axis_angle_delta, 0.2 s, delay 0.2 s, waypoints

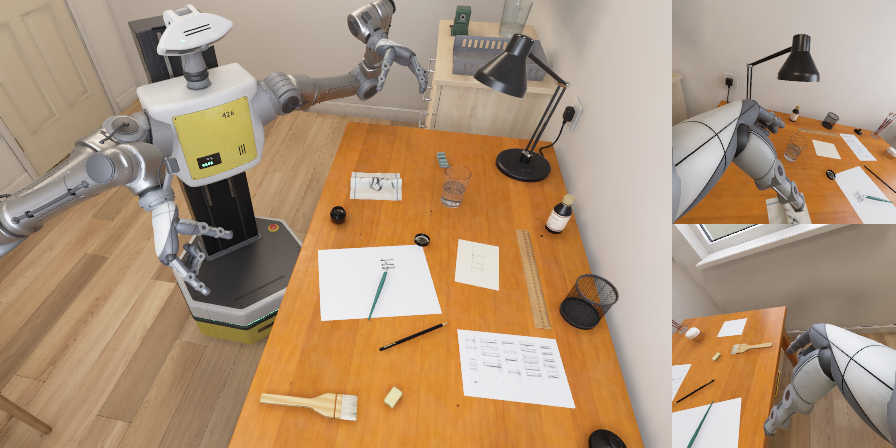R 602 -181 196, 38 64 -67, 60 -72 -34, 73, tips 9 -10 133, 17 112 134, 7 47 81, -11 43 72. L 354 481 282, 65 -45 -61, -56 -83 1, 104, tips 9 10 133, 25 -112 135, 7 -113 135, -11 -113 131. Camera 1162 -257 801, -60 38 -70, 54 84 -1

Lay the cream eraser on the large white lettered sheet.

right position: 0.0 0.0 -0.6; rotation: 0.67 -0.28 -0.69 0.1; gripper: 7.4; thumb: 0.0 0.0 0.0; index: 0.0 0.0 0.0; middle: 0.0 0.0 0.0; ring: 0.1 0.0 0.0
left position: 0.0 0.0 -0.6
